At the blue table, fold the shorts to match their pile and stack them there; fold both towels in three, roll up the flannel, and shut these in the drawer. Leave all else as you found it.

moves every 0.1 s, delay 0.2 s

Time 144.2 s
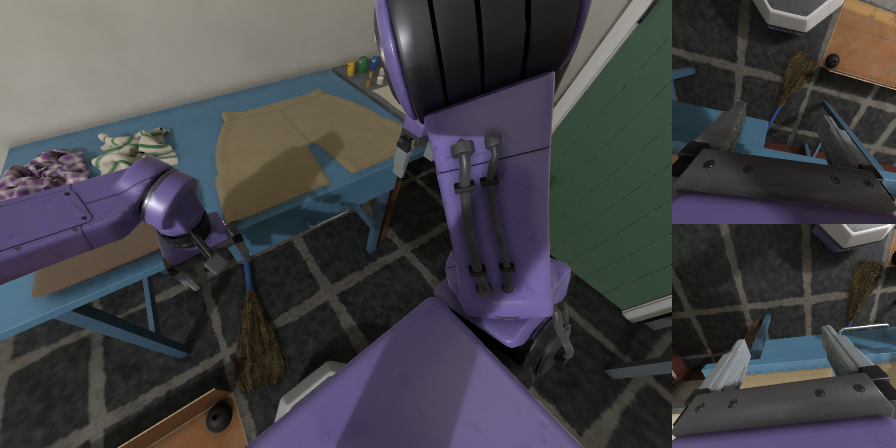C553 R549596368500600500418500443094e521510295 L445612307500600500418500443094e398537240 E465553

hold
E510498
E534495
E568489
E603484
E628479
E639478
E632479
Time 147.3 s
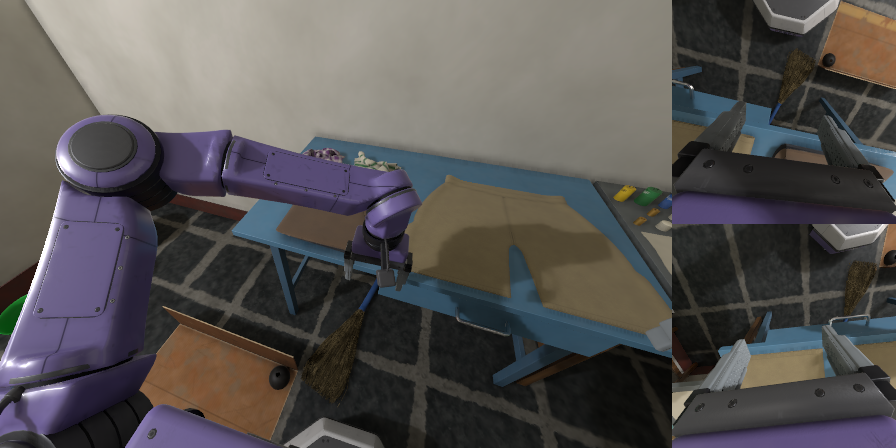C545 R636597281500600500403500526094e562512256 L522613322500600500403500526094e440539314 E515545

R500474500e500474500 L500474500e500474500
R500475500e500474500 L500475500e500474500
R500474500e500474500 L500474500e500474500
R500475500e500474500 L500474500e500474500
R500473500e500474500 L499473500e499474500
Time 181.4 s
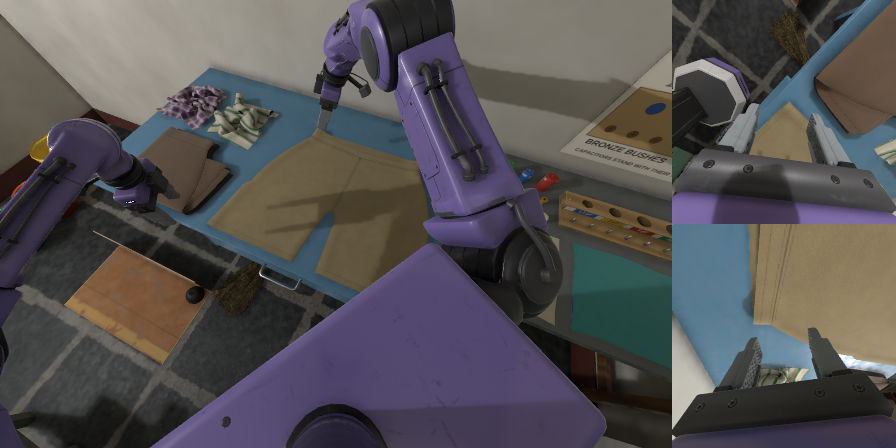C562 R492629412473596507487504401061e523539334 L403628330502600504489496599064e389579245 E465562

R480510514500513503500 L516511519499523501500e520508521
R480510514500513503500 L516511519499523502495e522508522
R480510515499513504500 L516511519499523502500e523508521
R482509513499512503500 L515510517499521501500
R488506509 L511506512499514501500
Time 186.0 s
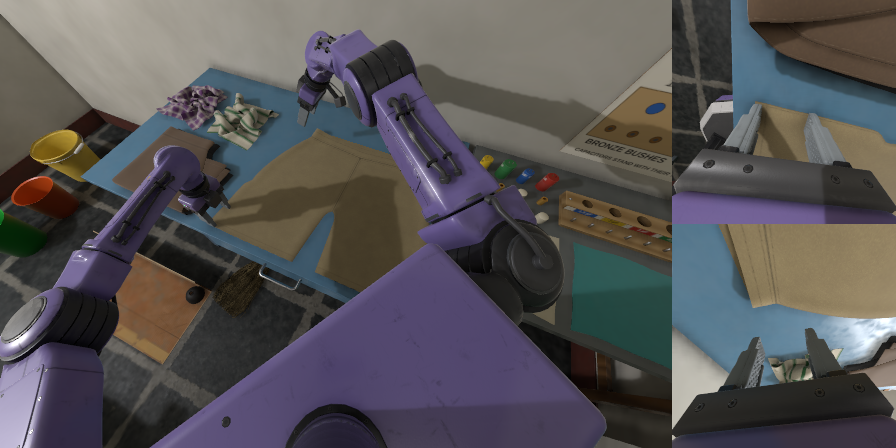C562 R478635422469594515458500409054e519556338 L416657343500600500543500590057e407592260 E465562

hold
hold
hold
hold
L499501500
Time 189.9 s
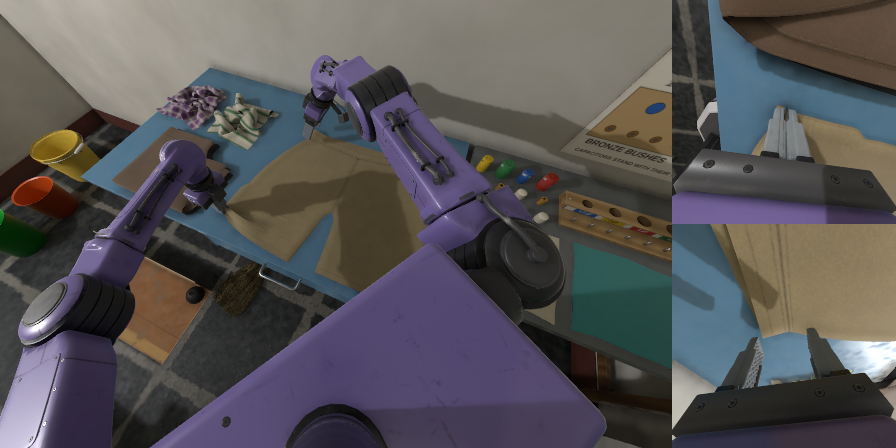C562 R482650422470595513458500409058e520565340 L418657347500600500543500590004e413591264 E465562

hold
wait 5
R499501501
hold
hold
R500500501
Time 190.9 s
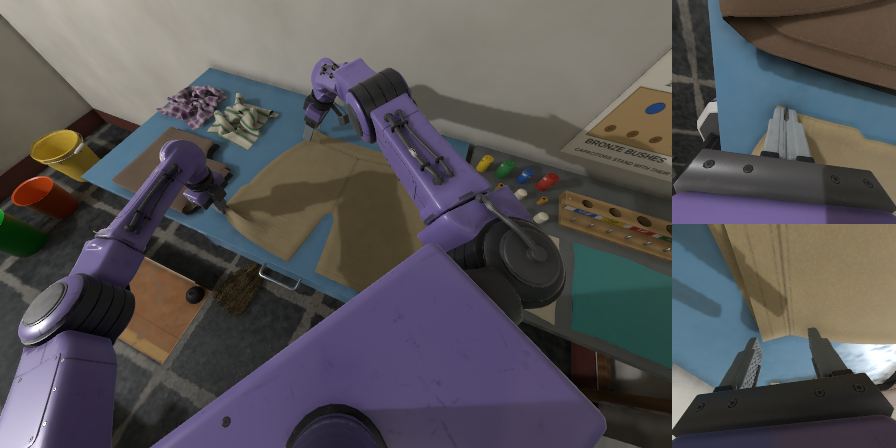C562 R482650422470595514458500409061e520566341 L418657347500600500543500590004e413591264 E465562

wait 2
R500502501
R500504501
R500506500
R500506500
R500506500
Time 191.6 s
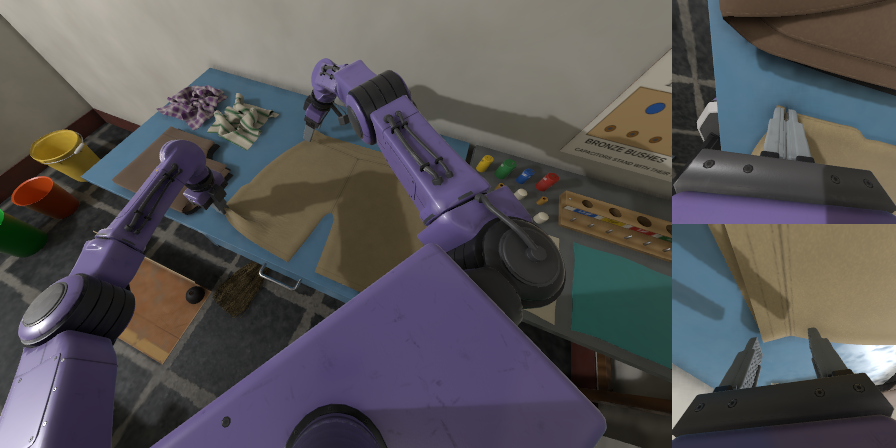C562 R482651422470595513458500409061e520567341 L418657347500600500543500590004e413591264 E465562

R500506500
R500506501
R500506501
R500506501
R500505500
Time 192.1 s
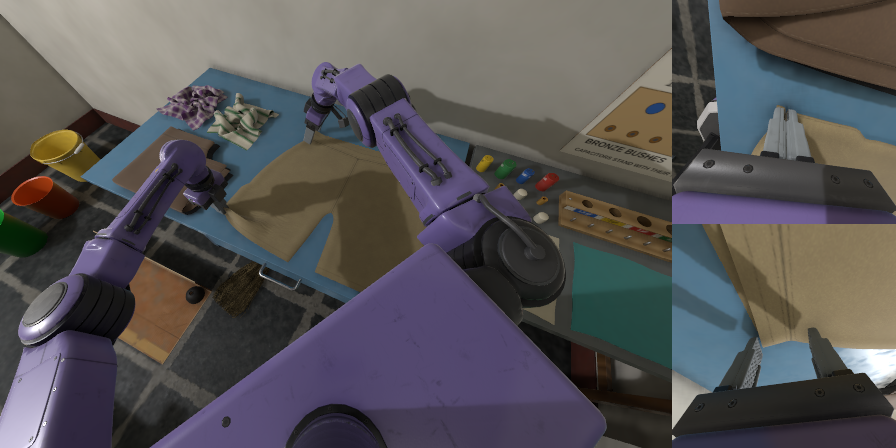C562 R482653422470595513458500409061e520569341 L418657347500600500543500590004e413591264 E465562

R500506500
R500506500
R499506501
R500506501500500500497
R500506501500500500496
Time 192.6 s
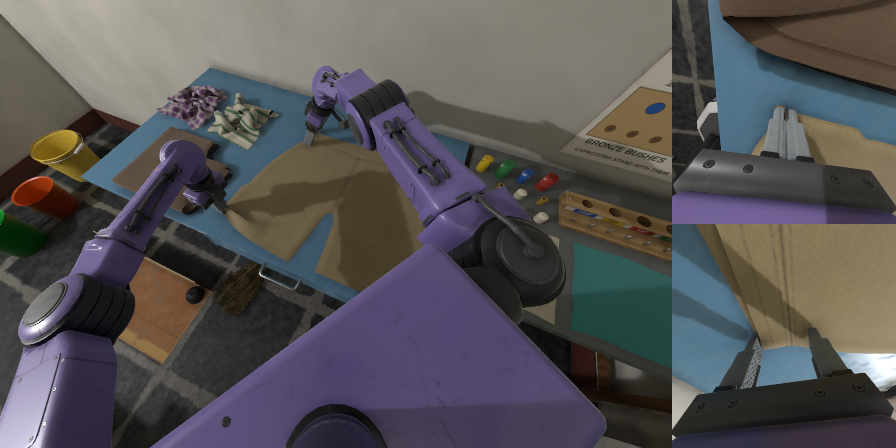C562 R482656422470595513458500409061e521571341 L418657347500600500543500590004e413591264 E465562

R500507500
R500501501500500500503 L500501501
hold
hold
hold
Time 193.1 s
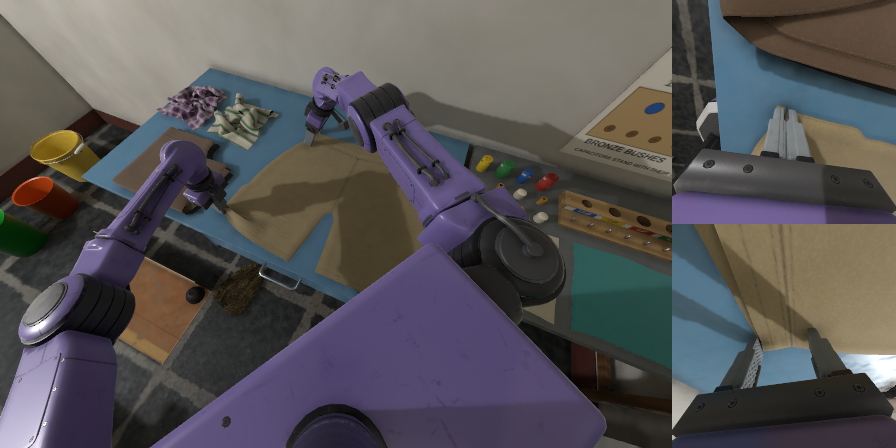C562 R482656422470594513458500409060e521572341 L418657348500600500543500590004e413591265 E465562

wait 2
R499490499
R498481497
R496481493
R494490489
R495498490500500499500
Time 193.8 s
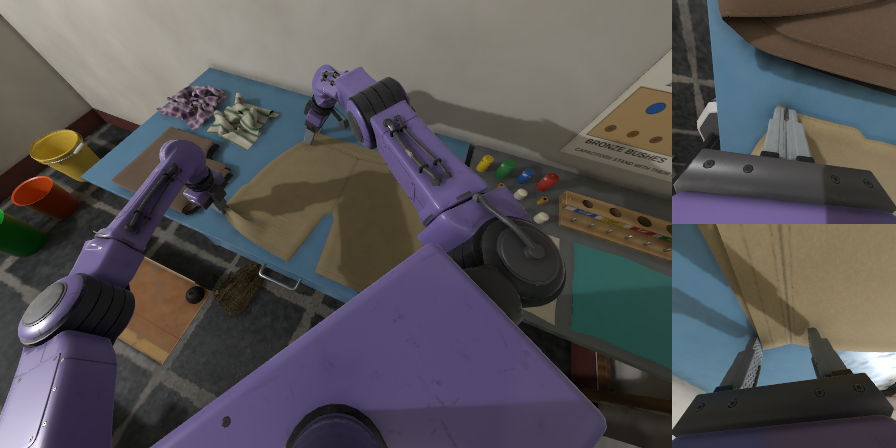C562 R482653422470594514458500409061e520568340 L418657347500600500543500590004e413590264 E465562

hold
R499501498
hold
hold
hold
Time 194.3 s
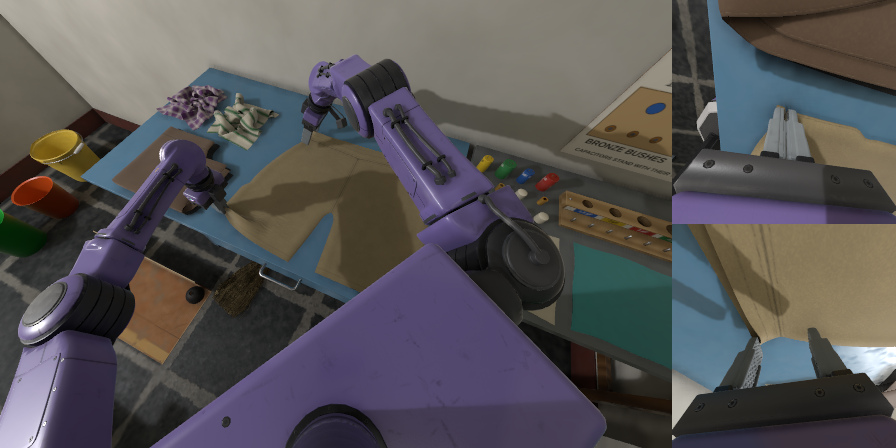C562 R480651419471595514458500409061e518562339 L418657347500600500543500590004e413590264 E465562

R500502501
R500504501
R500505500
R499505500
R500506500
R500506500
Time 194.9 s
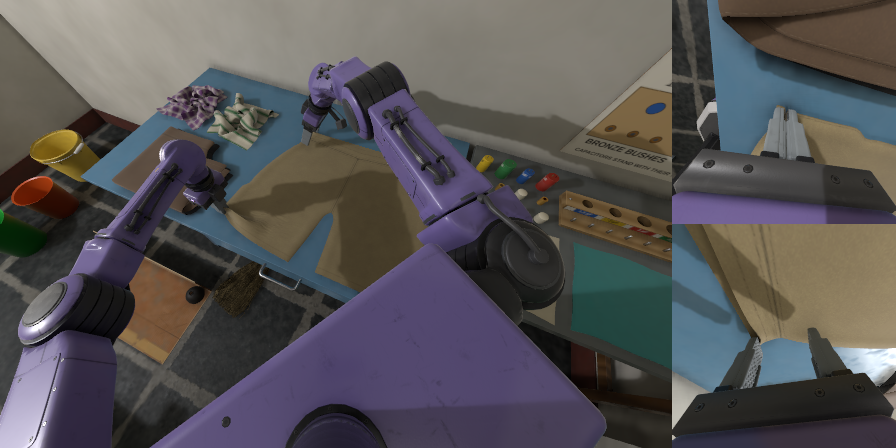C562 R480652419471595514458500409061e518563339 L418657347500600500543500590004e413590264 E465562

R500506500
R500505500
R500506500
R500506500
R500506500
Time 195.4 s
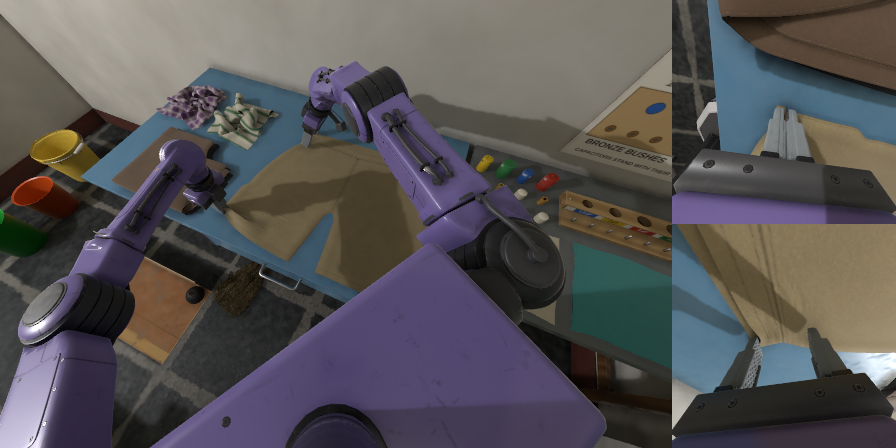C562 R480654419471595514458500409061e518565339 L418657347500600500543500590004e413590264 E465562

R500506500
R500506500
R500507500
R500500500 L500500500
hold
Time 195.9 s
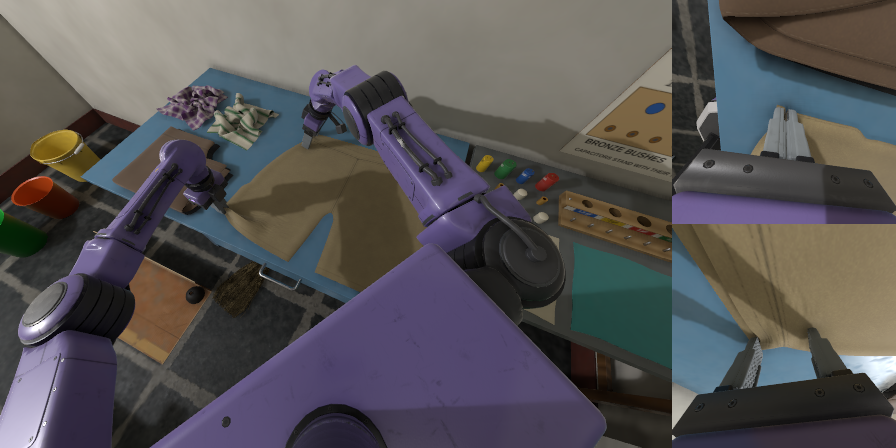C562 R480656419471595514458500409060e519567340 L418657348500600500543500590004e413590265 E465562

hold
hold
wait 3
R499502500
hold
hold
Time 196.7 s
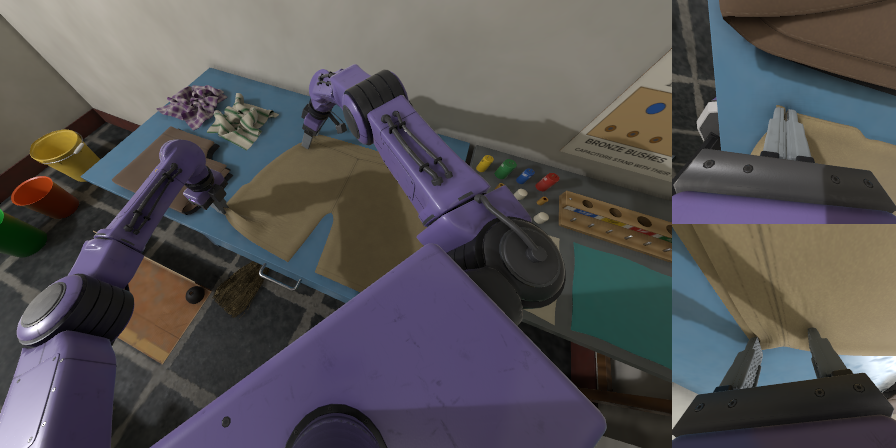C562 R480656419471595514458500409061e519566340 L418657347500600500543500590004e413590264 E465562

R499502500500500500490
R498502499500500500490
R498503498500500500491
R498503497
R498503496500500500493
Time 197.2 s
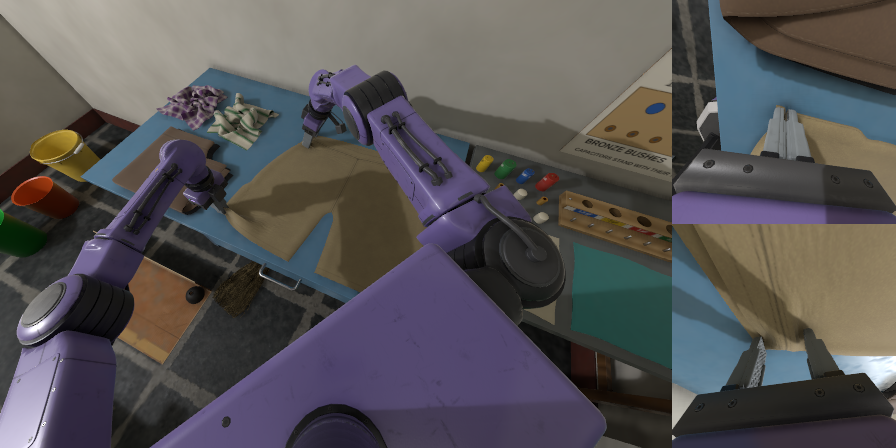C562 R480656419471595513458500409051e518567340 L418657347500600500543500590004e413590264 E465562

R497503495
R497503496500500500492
R497503496
R498503496500500500493
R497503495
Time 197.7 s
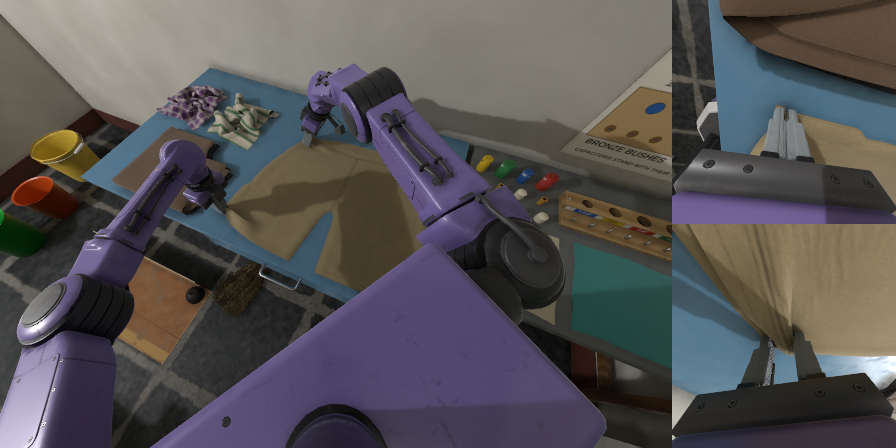C562 R479656417471595513458500409027e518565339 L418657347500600500543500590004e413590264 E465562

R498503496500500500492
R497503495
R498503496500500500494
R498504495
R498503496500500500495
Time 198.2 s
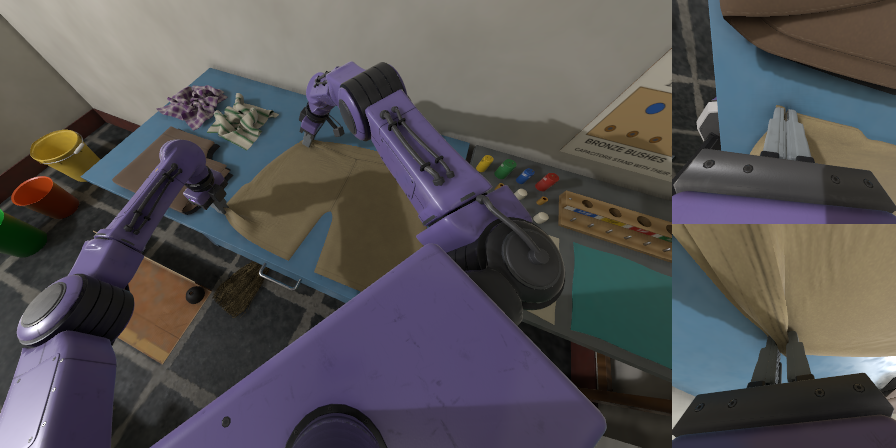C562 R478656416470595514458500409013e517563339 L418657347500600500543500590004e413590264 E465562

R498503495500500500495
R498503496500500500495
R498504497
hold
R499503498
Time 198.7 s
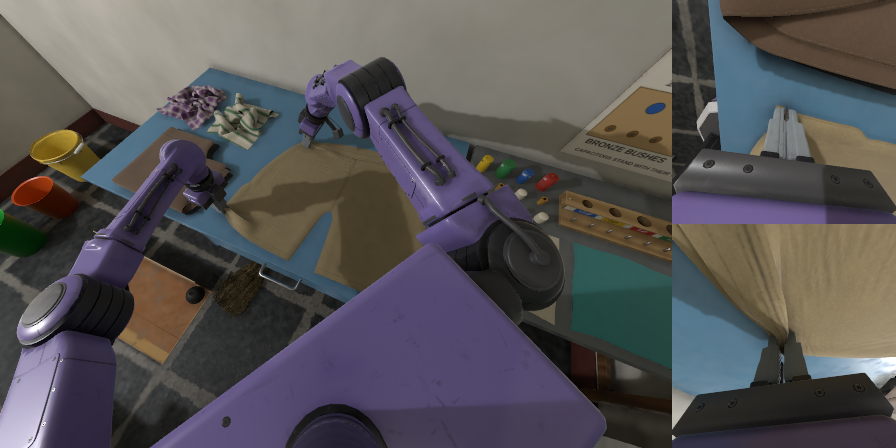C562 R477656414470594514458500409009e516561338 L418657347500600500543500590004e413590264 E465562

R499503499499500500500
hold
hold
hold
R504495499 L507490500
R509488498501500500500 L515479498499500499500
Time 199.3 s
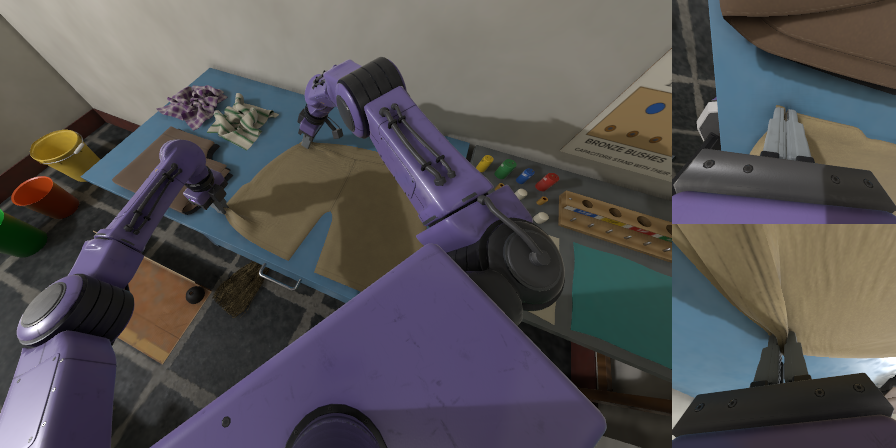C562 R477656414470595514458500409009e516561338 L418657347500600500543500590004e413590264 E465562

R513482497 L521471496
R514480495502500501500 L522471492
R513481494 L522473490499499499500e491492496
R513482494501500501500 L522474490e492493496
R513483494501500501500 L521475490499500498500e493494497
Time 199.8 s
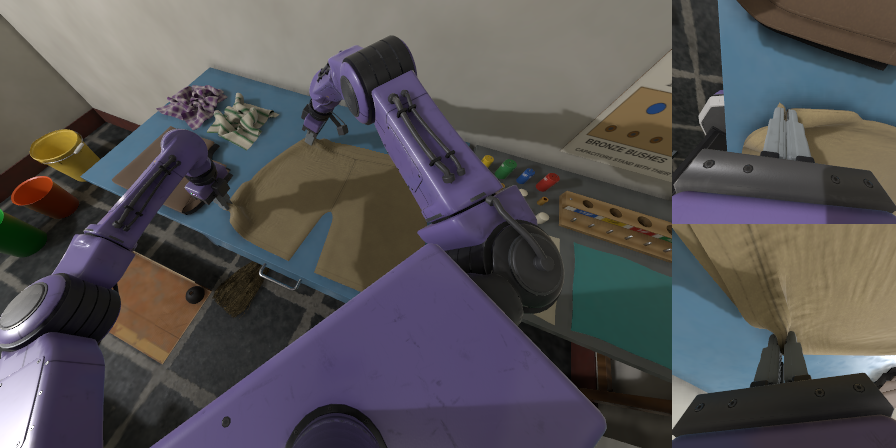C562 R481651412470594515458501409009e517554337 L425648346500600500543500590004e410587263 E465562

R513484495 L521476490
R513484494501500501500 L521476490
R513484494501500500500 L521476490499500499500
R513484494502500500500 L521477490
R513484495 L521477490
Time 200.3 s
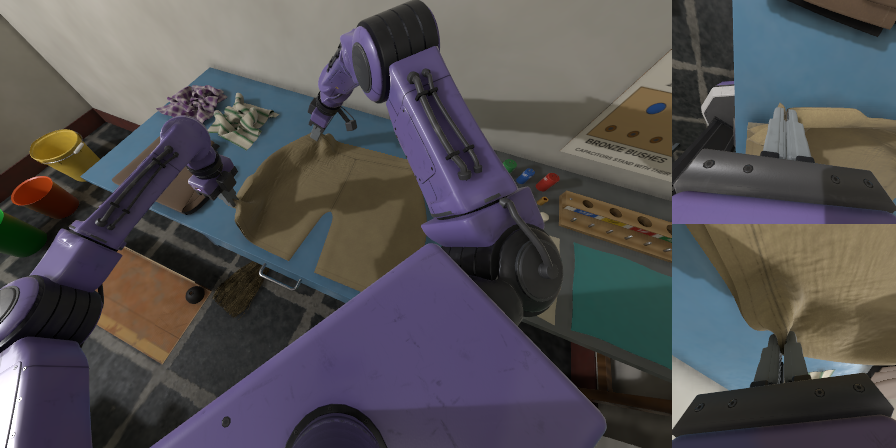C562 R487643410468593517458502409009e521543335 L434637341502600499542500591004e407584262 E465562

R513484494502500501500 L522477490499500499500e499490501
R513484494 L522477490499500498500e499492500
R513485494502500501500 L522478490
R513486494 L521479490
R513487495501500501500 L521480490
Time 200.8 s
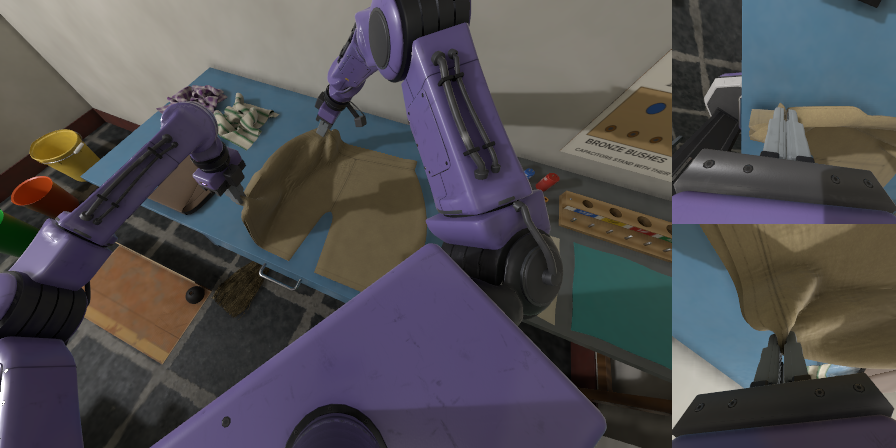C562 R492637408467593519458504409009e525535333 L442628338503600498542500591004e405579262 E465562

R513487495501500501500 L521480490499500499500
R513487495502500501500 L521480490
R513487494 L521481490499500498500
R513487494502500501500 L521482490e504491504
R512488494 L521483490
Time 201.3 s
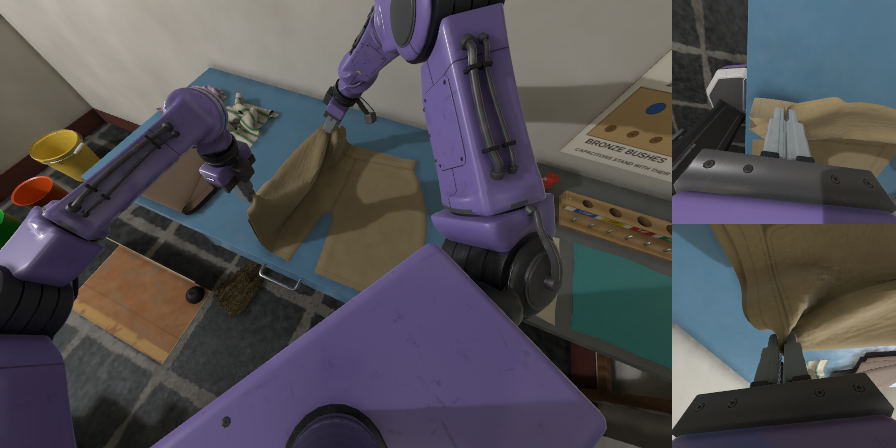C562 R498631405466592521458506409009e530528330 L452619333505600498542500591004e406574263 E465562

R513489494501500501500e509488493 L521484490499500499500
R513490494501500501500e508489493 L521485491
R513490494502500501500 L521486490499500499500
R512491494 L521486490
R513491494 L521487490499500498500
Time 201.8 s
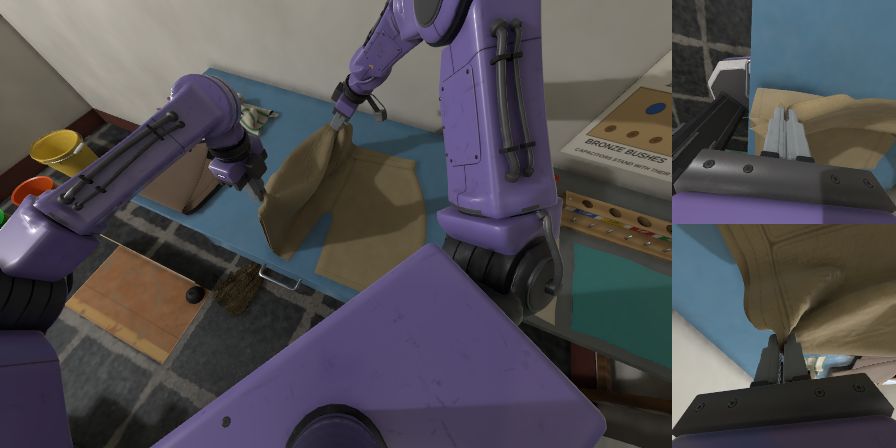C562 R503626403465591523458507410009e534523327 L461612329506600497542500591004e407569264 E465562

R513491494501500501500 L522488490
R513492495502500501500 L521489490
R513493495 L522490490e506495503
R513494494502500500500 L521491490500500499500
R513495494 L521492490
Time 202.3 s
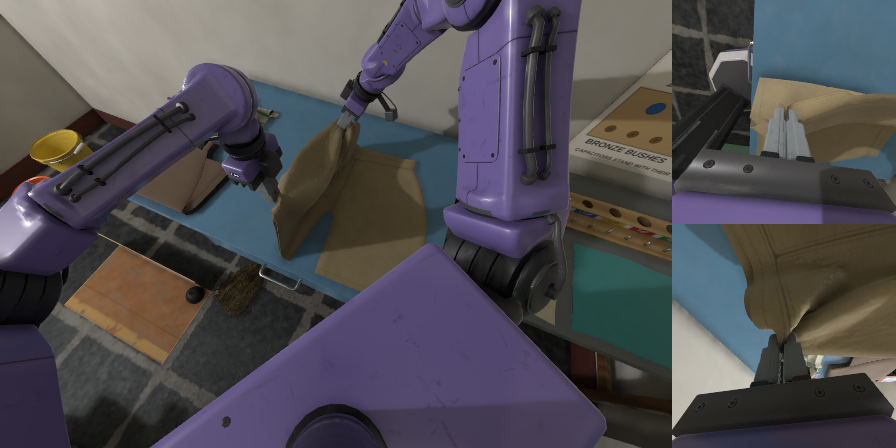C562 R508623400464590526458509410009e539519324 L470607325508600496542500591004e409565265 E465562

R513495494502500501500 L521493490499500498500
R513496494 L521494490
R513496494502500501500 L522495490
R513497494501500501500 L521496490500500499500
R512498494501500501500 L521497490e509499505
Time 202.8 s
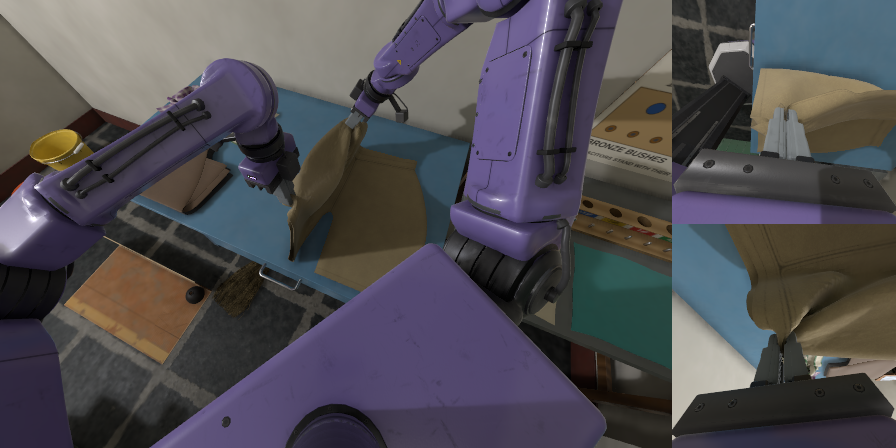C562 R514621398463589528458510410009e545515322 L479604320510599495542500591004e412562267 E465562

R512498494502499501500 L521498490499500498500
R512499495 L521499490
R513500495502500501500 L521500490
R513501494 L521501490
R513502493501500501500 L521502490500500499500
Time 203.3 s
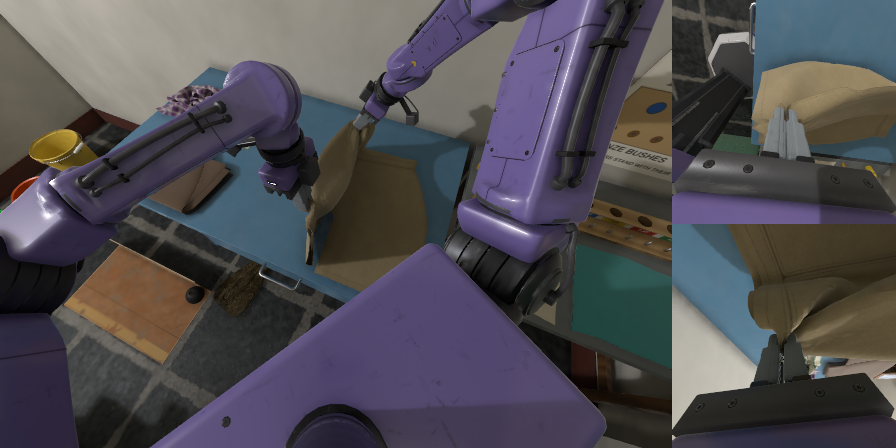C562 R519620395461587530458512410009e551514320 L488603316511599495542500591004e416561268 E465562

R513501494502500501500 L521503490
R512502494 L520504490499500498500e509504505
L514503493e507504504
R505501498 Le503504502
L501500499500500500500
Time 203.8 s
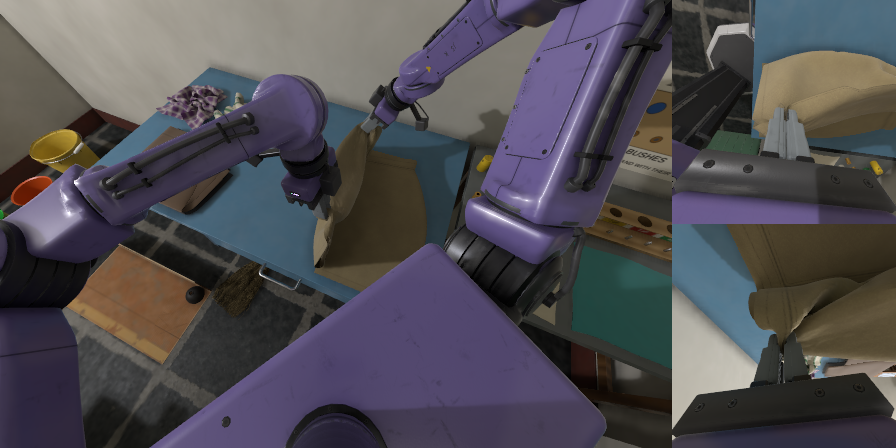C562 R525620393460586532458513410009e558513318 L497604312513599494542500591004e419560270 E465562

hold
hold
hold
hold
hold
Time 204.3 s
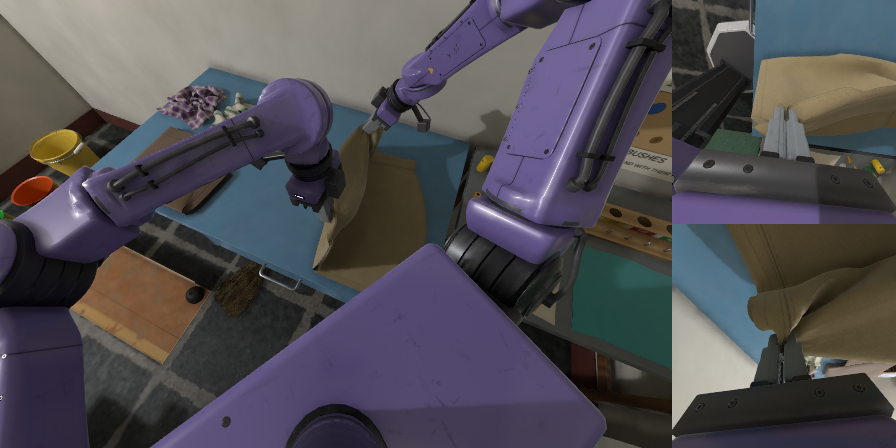C562 R525621393460586532458513410009e559513318 L498604312513599494542500591004e420561270 E465562

R500499499 L500500500
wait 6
R499500500 B500500499
R498500501 L499499500 B500500498
R497500501500499500500 L498500500 B499500496
R496499501 L497500501500499500500 B499500494
